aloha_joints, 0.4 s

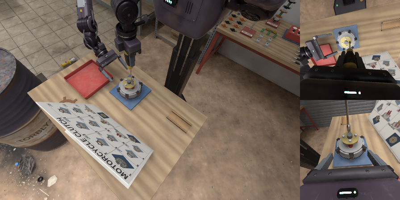R joints 73 74 -124 107 -15 33 -149, 337 -178 936, 0 84 -54, 100 -1 0, 110. L joints 130 -3 -116 112 -50 26 10, 338 -67 1112, 1 0 -100, 28 96 0, 29. Torso joints 861. Base. Camera 611 255 1539, -38 -28 -88, -65 76 4
[2.261, -0.057, -2.020, 1.960, -0.866, 0.447, 0.174, 0.26, 1.282, 1.293, -2.172, 1.869, -0.254, 0.584, -2.597, 1.00, 0.861, 0.000, 0.000, 0.000]

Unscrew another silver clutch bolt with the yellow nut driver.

[2.393, -0.105, -2.131, 1.985, -0.652, 0.500, -0.688, 0.00, 1.281, 1.292, -2.172, 1.868, -0.253, 0.584, -2.597, 1.00, 0.862, 0.000, 0.000, 0.000]
